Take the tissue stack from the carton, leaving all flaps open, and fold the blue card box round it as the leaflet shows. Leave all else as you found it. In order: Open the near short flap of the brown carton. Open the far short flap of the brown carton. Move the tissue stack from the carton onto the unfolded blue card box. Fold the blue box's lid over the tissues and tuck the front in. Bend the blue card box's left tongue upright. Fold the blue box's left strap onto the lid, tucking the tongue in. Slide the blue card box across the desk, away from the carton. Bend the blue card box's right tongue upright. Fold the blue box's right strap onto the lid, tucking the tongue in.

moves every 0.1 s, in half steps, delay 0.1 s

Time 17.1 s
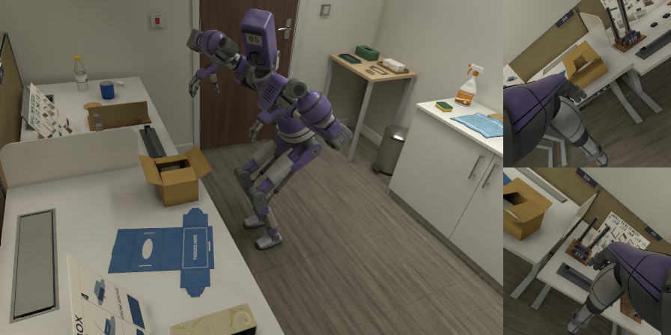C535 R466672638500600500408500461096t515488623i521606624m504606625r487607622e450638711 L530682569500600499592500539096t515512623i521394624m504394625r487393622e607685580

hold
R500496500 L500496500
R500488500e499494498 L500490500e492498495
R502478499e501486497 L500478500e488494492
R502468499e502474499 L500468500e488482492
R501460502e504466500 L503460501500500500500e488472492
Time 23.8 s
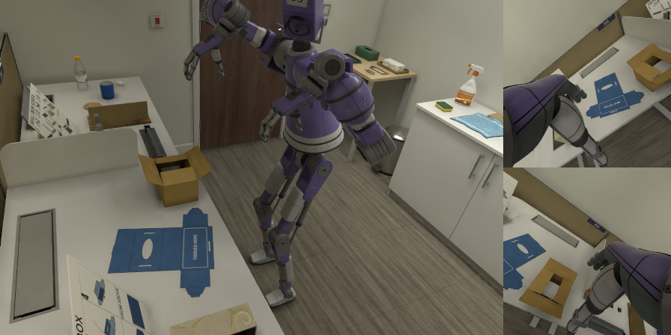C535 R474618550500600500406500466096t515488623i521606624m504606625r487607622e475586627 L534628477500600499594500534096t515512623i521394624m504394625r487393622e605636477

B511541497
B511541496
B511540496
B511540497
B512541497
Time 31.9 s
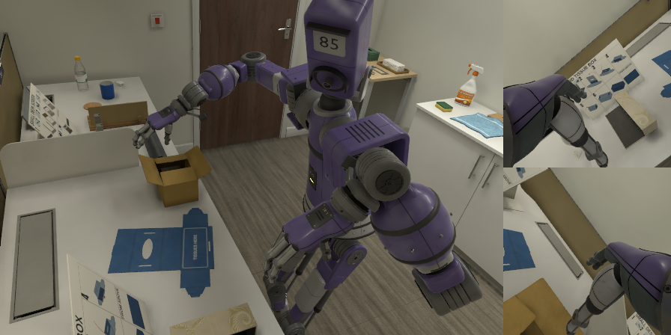C535 R433673526468595501425475438096t515488623i524605624m506606625r490540566e516623595 L532628363500600499596500528096t515512623i521394624m504394625r487393622e603636360

R554548553495534457500
R544536539496526467500
R530522523497516480500
R515510512498508490500
R506502504500504496500
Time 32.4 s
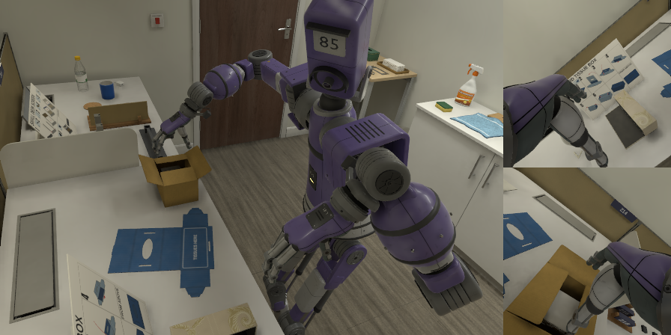C535 R446684537499600500408499461096t515488623i524605624m506606625r490540566e523621598 L532628363500600499596500528096t515512623i521394624m504394625r487393622e603636360

hold
hold
R497500499
R497504499503498501500t500504501i500493501m500496500
R499516498513500506500t500509501i500488501m500491500
R501530497525500510500t500511501i500486501m500488500
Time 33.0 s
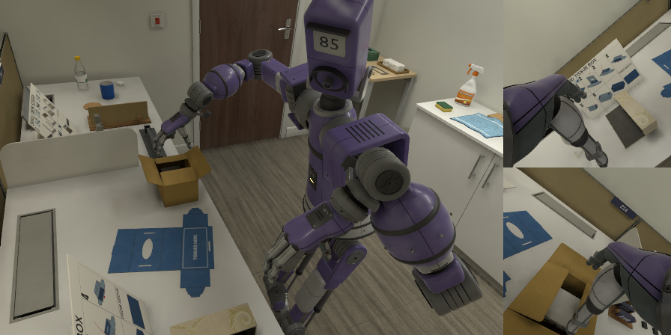C535 R446684538500600501408500461096t515488623i524604625m506606625r490540566e522622598 L532628363500600499596500528096t515512623i521394624m504394625r487393622e603636360

R501538497530500512500t500513500i500494500m500488500
R502540499533500515500t500505500i500496500m500495500
R502542499535500515500t500505500i500497500m500495500
R500544500535500515500t500506500i500496500m500497500
R496550506531500514500t500502500i500501500m500499500
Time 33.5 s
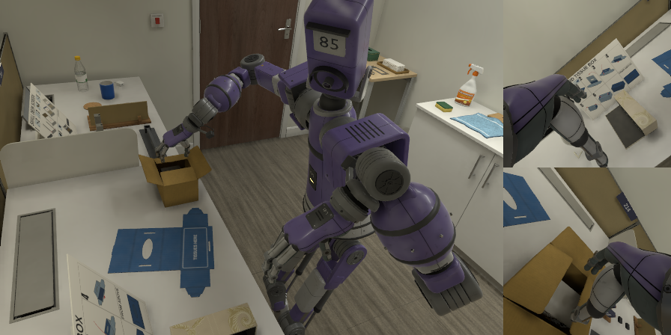C535 R446694538488595528408500461074t515502624i524590626m506592625r490540566e515626594 L532628363500600499596500528096t515512623i521394624m504394625r487393622e603636360

R495554510526498512500i500500499m500499500
R494552517517500506500i500501500
R492540520i500499500
R492516518498500501500
R494492517490500497500
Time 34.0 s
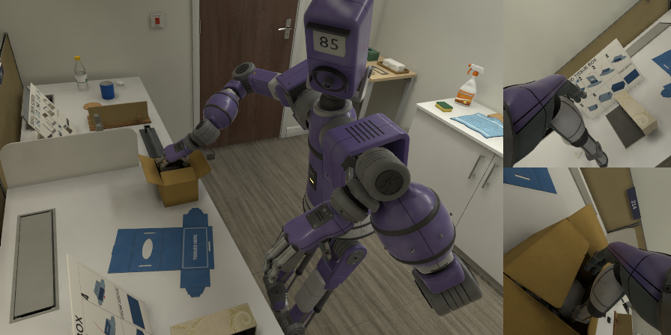C535 R444707543481587546408500461070t515504624i524589625m506590625r490540566e511633590 L532628363500600499596500528096t515512623i521394624m504394625r487393622e603636360

R495474515485500493500
R493462515477500489500
R490460519472500487500
R490462525467500487500
R488466530465500485500
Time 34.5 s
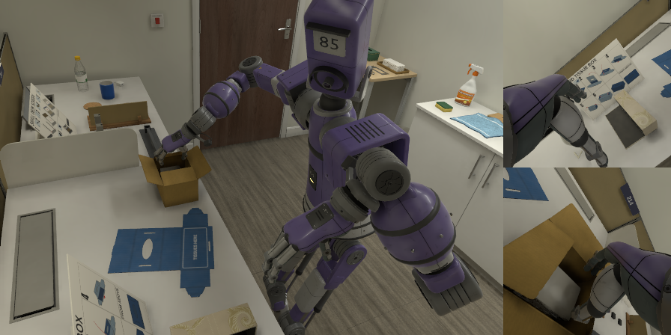C535 R443700546487594531408501461070t515504624i524589625m506590625r490540566e516627595 L532628363500600499596500528096t515512623i521394624m504394625r487393622e603636360

R487472533465500485500
R484478538467500487500
R481484541475500490500
R481492541485500495500
R482500539
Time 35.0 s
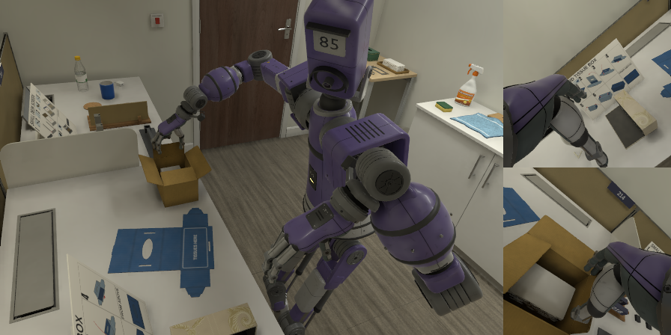C535 R439694554499600503408500461070t515504624i524589625m506590625r490540566e523622598 L532628363500600499596500528096t515512623i521394624m504394625r487393622e603636360

R486510537
R485518535
R486526531
R490532525
R492534520
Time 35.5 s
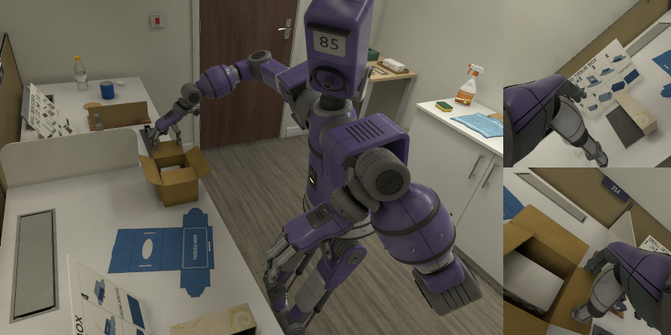C535 R435697564500600500408500461070t515504624i524589625m506590625r490540566e522623598 L532628363500600499596500528096t515512623i521394624m504394625r487393622e603636360

R496524512
R501496502
R505470490499500498500
R510452475495500498500
R516452462487500494500
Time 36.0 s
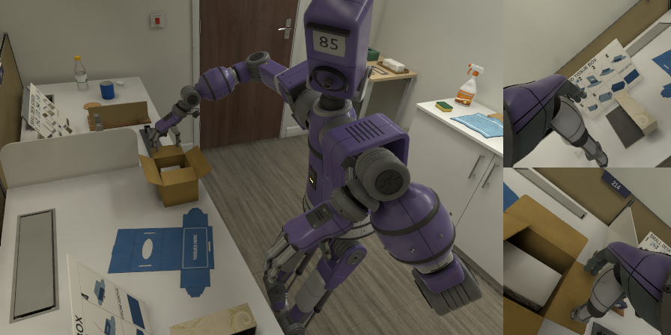C535 R434698566500600500408500461070t515504624i524589625m506590625r490540566e522623598 L532628363500600499596500528096t515512623i521394624m504394625r487393622e603636360

R522478449477500489500
R527508439469500486500
R527524435465500485500
R527526435465500485500
R528526436467500485500
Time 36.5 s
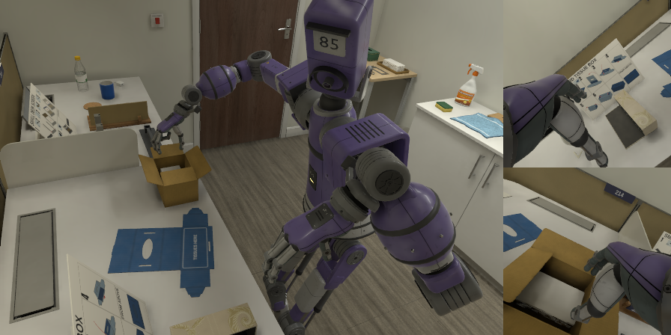C535 R440695551509597478408500461070t515504624i524589625m506590625r490540566e522623598 L532628363500600499596500528096t515512623i521394624m504394625r487393622e603636360

R525530442469500486500
R522536449475500490500
R518540457483500494500
R515542467
R513534476
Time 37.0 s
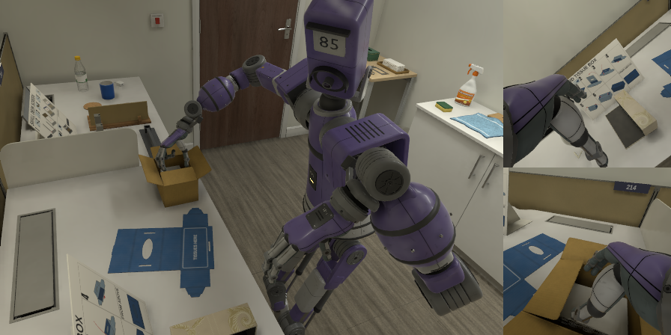C535 R447703535519587455408500461070t515504624i524589625m506590625r490540566e519628596 L532628363500600499596500528096t515512623i521394624m504394625r487393622e603636360

R508506482505500502500
R505482485510500505500
R506466487517500506500
R509460484525500510500
R509460479530500512500
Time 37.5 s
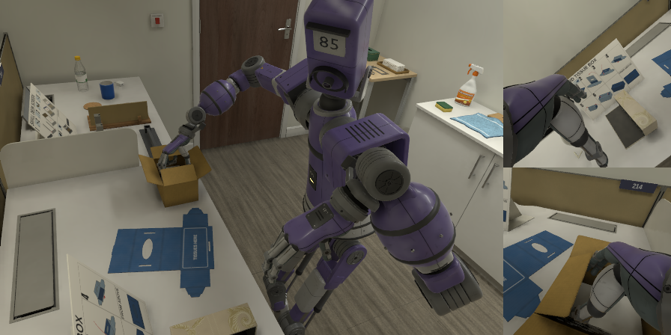C535 R450703530516591463408500460070t515504624i524589625m506590625r490540566e519626596 L532628363500600499596500528096t515512623i521394624m504394625r487393622e603636360

R510466475533500513500
R510470471535500515500
R511472466533500515500
R512478464529500515500e470502483
R514486463523500511500
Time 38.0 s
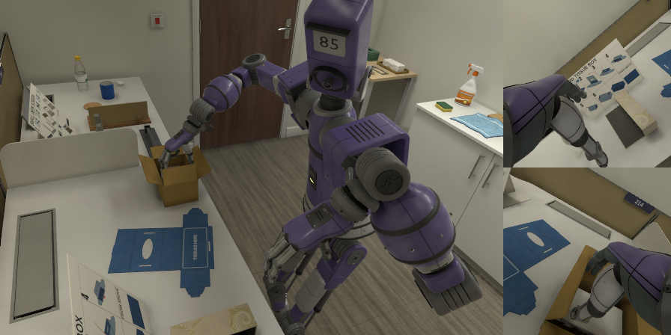C535 R452695524505599489408501460070t515504624i524589625m506590625r490540566e517626595 L532628363500600499596500528096t515512623i521394624m504394625r487393622e603636360

R515494460513500506500
R518504461
R517512464
R515518467
R512526470
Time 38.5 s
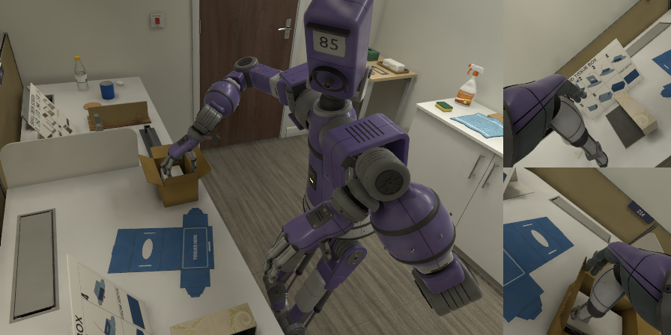C535 R456694514500600500408500461070t515504624i524589625m506590625r490540566e510628591 L532628363500600499596500528096t515512623i521394624m504394625r487393622e603636360

R510532475
R508532482
R507522489
R501496497
R496472508
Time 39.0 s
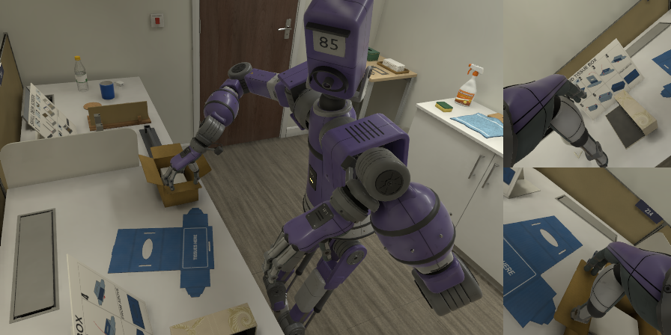C535 R459701508500600500408500461070t515504624i524589625m506590625r490540566e506632587 L532628363500600499596500528096t515512623i521394624m504394625r487393622e603636360

R491452521
R485450535499500503500
R476470556
R469492573498500505500
R467508578498500505500
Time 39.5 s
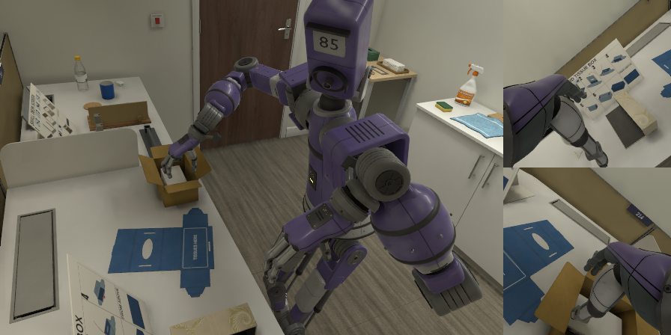C535 R454692518498600499408498461070t515504624i524589625m506590625r490540566e514626594 L532628363500600499596500528096t515512623i521394624m504394625r487393622e603636360

R470512575498500505500
R473512565498500505500
R478510555
R484508538499500503500
R490506525
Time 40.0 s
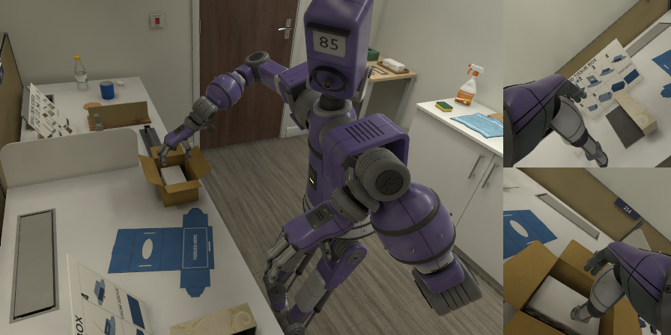C535 R448694534495600498408494461070t515504624i524589625m506590625r490540566e521624597 L532628363500600499596500528096t515512623i521394624m504394625r487393622e603636360

R496502512
R499500503
hold
hold
R499516498t500496500i500504500m500503500
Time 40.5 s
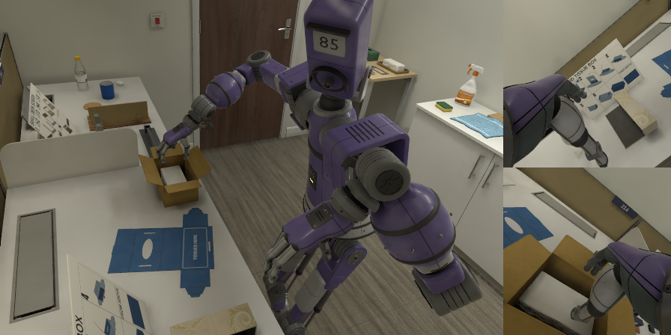C535 R446695538494600497408493461070t515504624i524589625m506590625r490540566e523623598 L532628363500600499596500528096t515512623i521394624m504394625r487393622e603636360

R500534500t500491500i500509500m500508500
R500550500500502500500t500492500
R500560500
R500568500
R501572502
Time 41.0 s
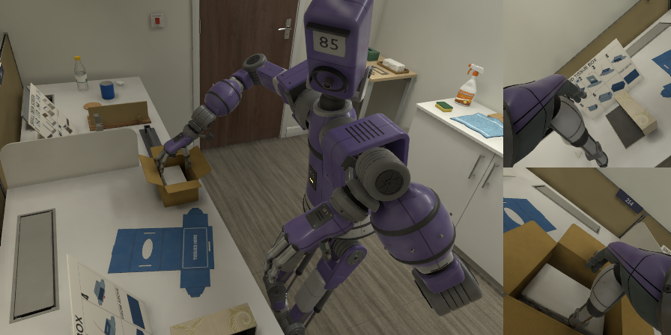C535 R446707538494600497408493461086t515496624i524598625m506597625r490540566e520626596 L532628363500600499596500528096t515512623i521394624m504394625r487393622e603636360

R500568500e475522484
R500564500m500503500
R500546500t500496499m500504500
R502534499t500494499
R502518499m501503499
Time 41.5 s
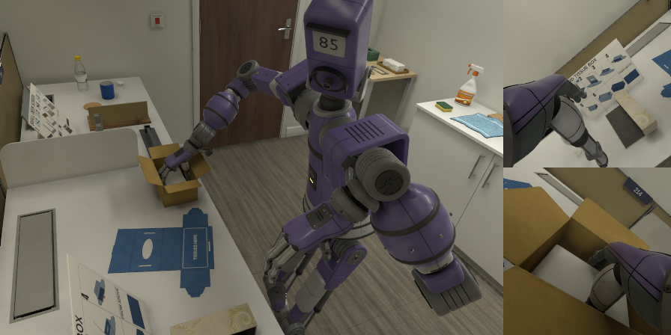C535 R446722538493600497408493461082t515500625i524598625m506597626r490540566e514632593 L532628363500600499596500528096t515512623i521394624m504394625r487393622e603636360

Rt500492499
Rt500492498m501503499
Rt500492498
Rt500496499i500497500m500499500
Rt500503499i500492500m500492500
Rt500508499i500488500m500489500
Rt500509500i500489500m500489500
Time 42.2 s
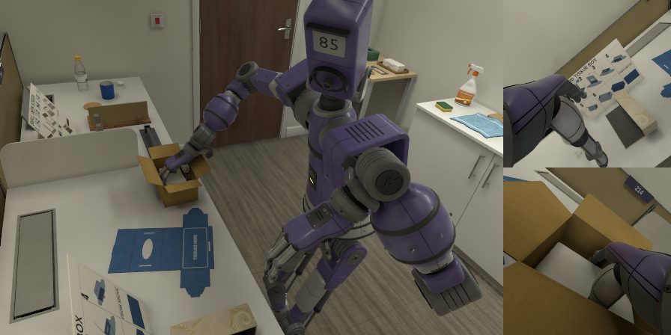C535 R446723538493600497408493462077t515500625i524592625m507593626r490540566e514633592 L532628363500600499596500528096t515512623i521394624m504394625r487393622e603636360

Rt500504500i500495500m500495500
Rt500505500i500496500m500496500
Rt500504500
hold
Rt500505500
Rt500506500i500497500m499497499r500500499
Rt501513500i499494500m499493499r500500497
Rt501519499i499490500m499490498
Rm500490498r500500497
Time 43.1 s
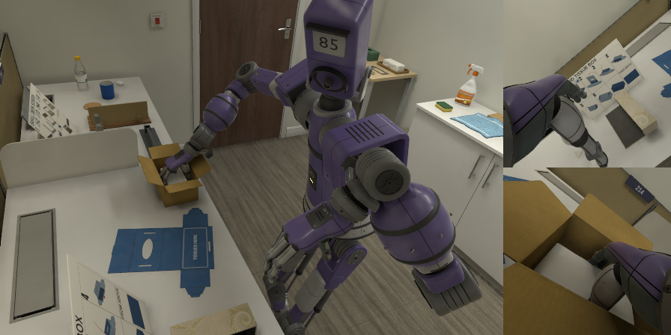C535 R446723538494600497408493461059t515509625i523583625m506584625r490540564e514633592 L532628363500600499596500528096t515512623i521394624m504394625r487393622e603636360

Rt501516498i500491499m500491498r500500497
Rt500510499m500493499r500500497
Rt500507499i500494499m500494500r500500497
Rt500505500i500496500m500495500r500500497
Rt500504500i500497500m500496500r500501498
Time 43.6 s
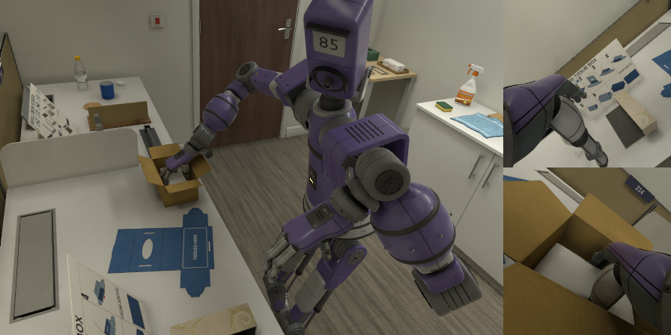C535 R446723538494600497408493461051t515513624i523579625m506579625r490540560e514633592 L532628363500600499596500528096t515512623i521394624m504394625r487393622e603636360

R500498500t500504500m500497500r500502499
R500488500i500497500r500501501
R498474501t500505500m500497500r500500503
R500456500t500505500i500498500r500499503
R500440500r500499503
